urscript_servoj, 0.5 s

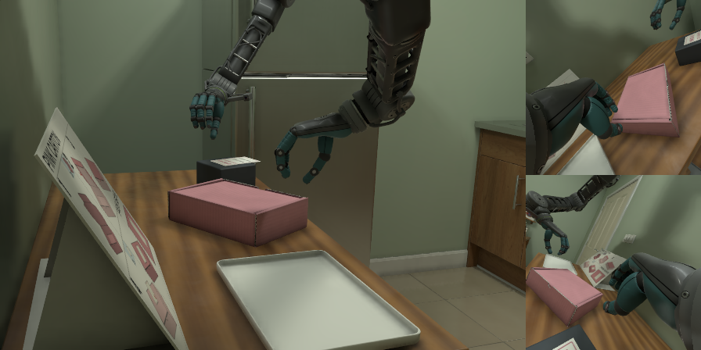R joints -24 62 -41 96 -22 51 41, 167 -206 171, 1 65 -76, 25 74 63, 34, tips 15 22 124, 21 71 125, 4 71 125, -13 72 122. L joints -33 42 -83 101 91 76 -64, -25 120 136, 29 -4 -96, -95 14 -29, 25, tips 15 -27 124, 21 -67 125, 4 -67 125, -12 -68 121. Torso joints 636. Base. Camera 59 1127 365, -2 -97 -23, -100 1 2
servoj([-0.4213, 1.0778, -0.7077, 1.6700, -0.3813, 0.8875, 0.7109]) # right
rq_move(164) # right
set_thumb([0.015, 0.022, 0.124]) # right
set_index([0.021, 0.071, 0.125]) # right
set_middle([0.004, 0.071, 0.125]) # right
set_ring([-0.013, 0.072, 0.122]) # right
servoj([-0.5753, 0.7280, -1.4537, 1.7571, 1.5823, 1.3224, -1.1110]) # left
rq_move(189) # left
set_thumb([0.015, -0.027, 0.124]) # left
set_index([0.021, -0.067, 0.125]) # left
set_middle([0.004, -0.067, 0.125]) # left
set_ring([-0.012, -0.068, 0.121]) # left
set_torso([0.636])
set_base([0.000, 0.000, 0.0000])

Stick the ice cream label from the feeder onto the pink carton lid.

servoj([-0.4185, 1.0762, -0.7080, 1.6695, -0.3824, 0.8868, 0.7122]) # right
rq_move(166) # right
servoj([-0.5738, 0.7291, -1.4527, 1.7586, 1.5832, 1.3212, -1.1113]) # left
set_base([0.001, -0.003, -0.2805])
